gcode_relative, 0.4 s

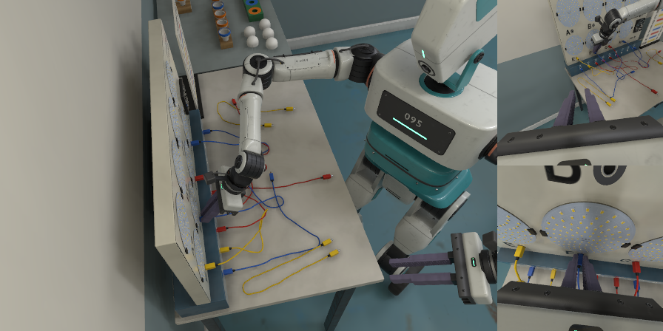R 652 -271 140, 49 -30 -82, -51 -86 1, 12. L 450 203 286, 53 -66 -53, -78 -62 0, 24. Base. Camera 829 247 1087, -33 -49 -81, -76 65 -8

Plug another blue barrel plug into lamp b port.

T1 G91 G1 X-6.2 Y2.4 Z7.1 A0.0 B-0.1 C0.5 S23.9
T2 G91 G1 X-45.2 Y-73.7 Z-64.2 A10.8 B8.1 C-11.3 S24.2
